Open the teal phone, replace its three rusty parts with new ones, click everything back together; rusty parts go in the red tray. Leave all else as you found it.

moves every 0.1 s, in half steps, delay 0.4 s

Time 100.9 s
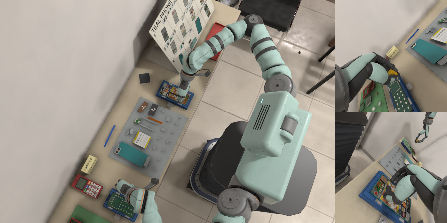C573 R515804357499600497454497411007t515525590i515554592m505537562e587752415 L457781255499600500590500456005t512470604i521452605m505452605e510726178

hold
hold
Rt500499501
Rt500505500i501495500
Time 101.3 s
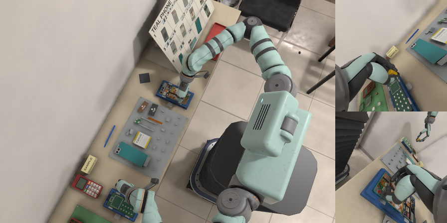C573 R515808356498600496454496411007t515525590i515554592m505537562e587754415 L457781255500600500590500456005t512470604i521452605m505452605e510726178

hold
Rt500504500
Ri500495500
R502498499t500501500i500495500
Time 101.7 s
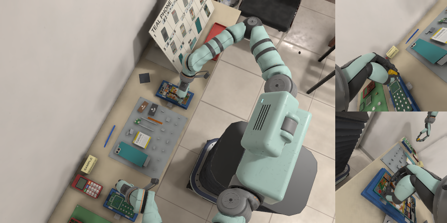C573 R515808356498600496454496411007t515526590i515554592m505537562e587754415 L457781255500600500590500456005t512470604i521452605m505452605e510726178

Rt500502500i500495500
Rt500499499i500499499
Rt500502498i500498498m500500498
Rm500500497
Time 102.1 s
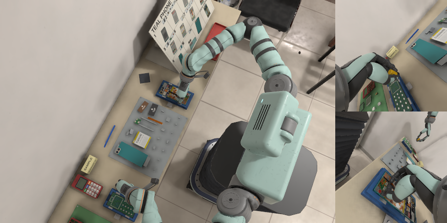C573 R515808357498600496454496411001t515530590i516550591m505537562e587754415 L457782255500600500590500456005t512470604i521452605m505452605e510726178

Rt500504499i500497499
Ri501496499m500500497
hold
Rt501505498m500500497
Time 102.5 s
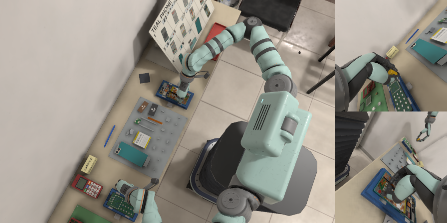C573 R515808356498600496454496411000t515529590i516547591m505537562e587754415 L457781255500600500590500456005t512470604i521452605m505452605e510726178

R502496499
R502492499e496490500
R503486501m500500498
R503484501
